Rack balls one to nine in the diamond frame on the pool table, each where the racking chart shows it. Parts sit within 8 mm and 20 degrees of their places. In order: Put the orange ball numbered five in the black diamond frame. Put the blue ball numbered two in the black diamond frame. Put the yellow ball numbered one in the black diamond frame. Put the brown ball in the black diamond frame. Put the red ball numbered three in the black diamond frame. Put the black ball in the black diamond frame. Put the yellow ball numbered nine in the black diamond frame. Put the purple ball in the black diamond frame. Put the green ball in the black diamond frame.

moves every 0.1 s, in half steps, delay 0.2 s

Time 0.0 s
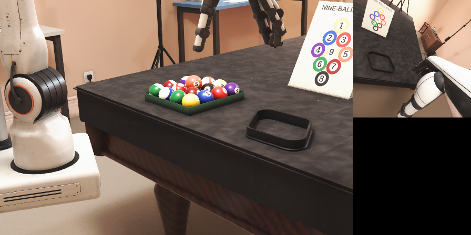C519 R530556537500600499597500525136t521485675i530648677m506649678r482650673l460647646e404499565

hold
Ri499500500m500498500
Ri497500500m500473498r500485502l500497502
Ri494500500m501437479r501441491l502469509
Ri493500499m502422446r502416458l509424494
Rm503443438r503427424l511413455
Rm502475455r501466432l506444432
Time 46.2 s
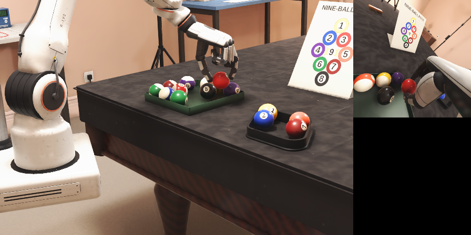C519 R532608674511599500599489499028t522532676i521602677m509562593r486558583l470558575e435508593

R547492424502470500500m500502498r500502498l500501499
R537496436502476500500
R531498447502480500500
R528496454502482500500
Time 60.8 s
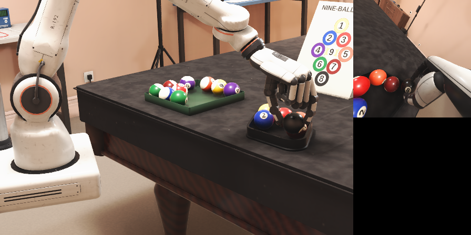C519 R571616577510599496590489457030t523532676i521602678m509564589r486561579l469559572e444505569

R498524498
R498516498
R498510498t501524494
hold
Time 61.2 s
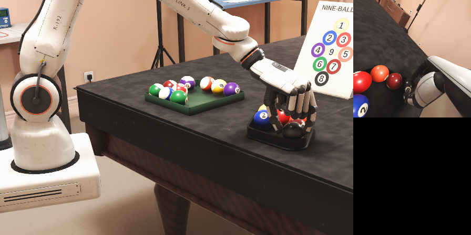C519 R570622577509599496590490457030t523532677i521602678m509564589r486561579l469559572e446506570

hold
hold
R498500498t500512498i502488498
Rt501500500i500499500
Rt500499500i500501500
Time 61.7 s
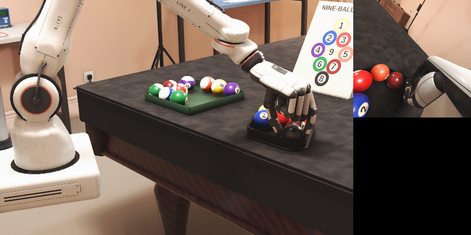C519 R570623577510599496590490457030t523532677i521602678m509564589r486561579l469559572e447507570

Rt500499500i500502500
R498486500t500499500i500502500
R498472500t500498500i500503500
R497448505500496500500t499494500i500504500m500498506r500498505l501498505
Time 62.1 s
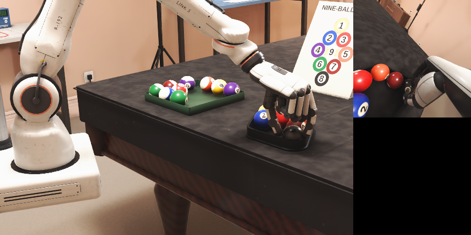C519 R570623577510599496590489457033t523530677i521604678m509564589r486561579l469559572e447507570

R494434513500490502500t499495500i500503500m500497510l500498504
R487432539500480502500m500498512r500497510l501497508
R480440565500472502500t499499500m499500509r500499506l501499505
R471462585501468504500m499501506r500500505
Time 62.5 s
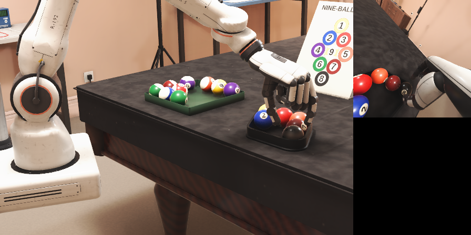C519 R570614578510599496591490460039t522525677i521608678m509562594r486559583l469557575e442505569

R469482595503466504500m500500504r500500503l500500502
R468494600503466504500r500500503l501499503
R468496602503466504500l500500502
R468500600503466504500r500499502l501500503
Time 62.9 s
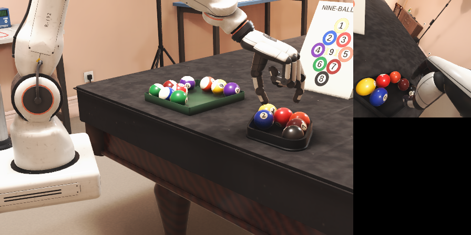C519 R565605595509600498598491482040t521524677i521608678m509562604r486558590l470556581e435502570

R468502600503466504500r500499502
R466500602503466504500
R466500602503466504500
R466500602503466504500
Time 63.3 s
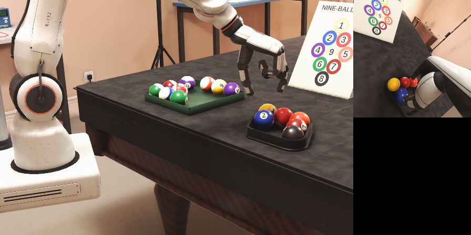C519 R558605617507600499600493507039t521524677i521608678m509561605r486557593l470556584e434502572

R466500602503466504500
R468500602503466504500
R468500602503466504500
R468500602503466504500
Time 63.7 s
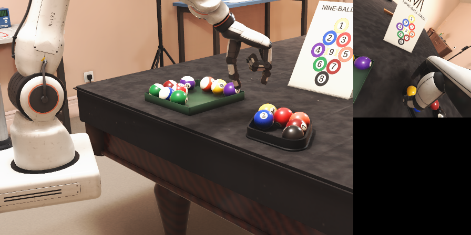C519 R551605640505600500595495532039t521524677i521608678m509561605r486557594l470556584e435503576

R468500600503466504500
R466500602503466504500
R466500602503468504500
R468500602502466502500
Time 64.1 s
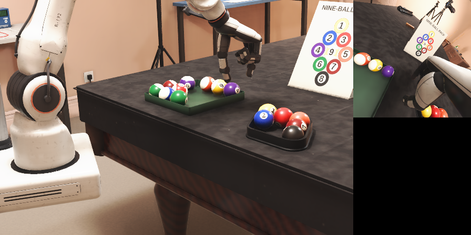C519 R544605662503600500584497555039t521524677i521608678m509561605r486557594l470556584e439505582

R468502600502466502500
R468508598500468502500
R472518587501470504500
R480528565503476504500
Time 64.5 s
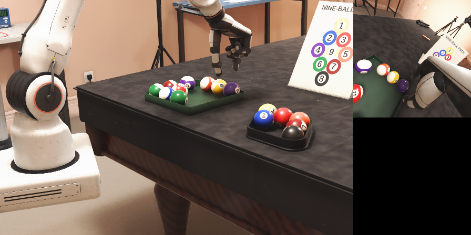C519 R537605684501600500567499574039t521524677i521608678m509562605r486557594l470556584e444510591

R487532539504482501500
R493522516504490501500
R496512503
R500504498502500500500
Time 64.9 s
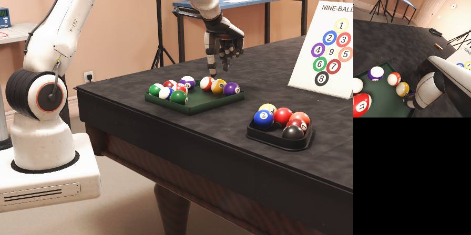C519 R533610699500600499553501585039t521524677i521608678m509562605r486557594l470556584e449516599

hold
hold
hold
hold
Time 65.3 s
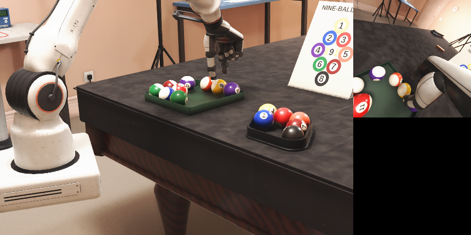C519 R532612700500600500551500586039t521524677i521608678m509562605r486557594l470556584e449516599

hold
hold
R499498496
hold
R499496496
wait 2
R500510498
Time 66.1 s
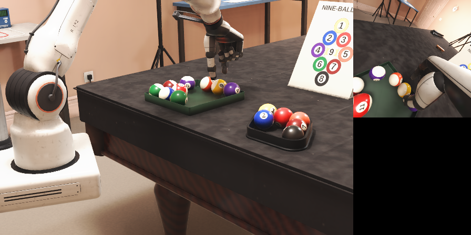C519 R532612699500600500551500586039t521524677i521608678m509562605r486557594l470556584e449516599

R502522498
R500534498
R500538498
R498534498
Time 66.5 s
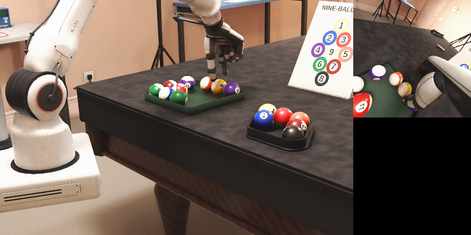C519 R533615699500600500551500586039t521524677i521608678m509562605r486557594l470556584e450517600

R500522498
hold
hold
R498498498
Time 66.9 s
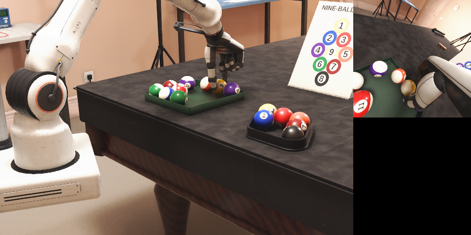C519 R533622700500600500551500586039t521524677i521608678m509562605r486557594l470556584e451519601

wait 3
R499498496t500507500i500495500
R500500498t500512500i500489500
Rt500512500i500488500
Rt500505499i500496499m500500499r500500499l500500499
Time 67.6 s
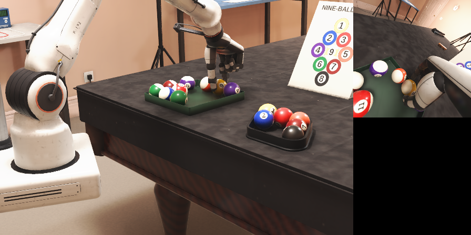C519 R533622700500600500551500586038t521525677i521608678m509562605r486557594l470556584e452519601

Rt501514496i502489497m500500496r500500496l500501497
Rt502523494i503480495m500500495l501500496
Rt502525494i503479495m500500495r500500496l501501496
R500494498t502526495i503477495m500500495r500500496l501501496
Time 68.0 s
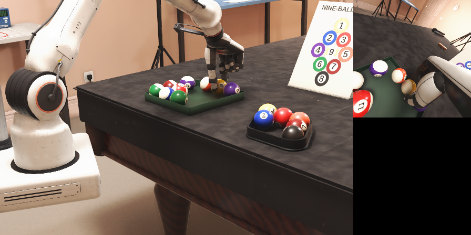C519 R533623700500600500551500586031t521530677i521602678m509562604r486557593l470556583e452519602

R500484498m500500496r500500496
R500468498t502526494m500500496r500501496l500501497
R501444494t502525494m500500496r500501496l500501497
R501424486504502499500
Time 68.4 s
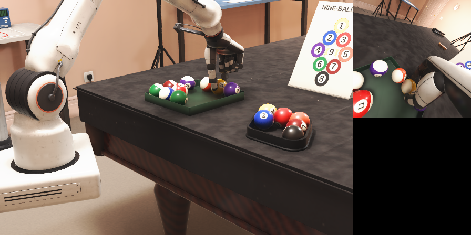C519 R533622699500600500551500586029t522532677i522602678m509562597r486557587l470557578e451519601

R511418459506504497500m500500496r499501496l500501497
R520430431507508495500
R528456409509510494500i502476494m500501497r499501497l500501497
R530480399509510496500
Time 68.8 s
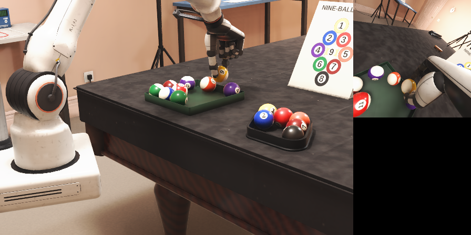C519 R534608696501600502553497585029t522532677i522602678m509562593r486558583l470558575e448514596

R531494394507508495500m500502498r500502498
R531496392507508495500
R529498395507510495500
R531498394507510495500
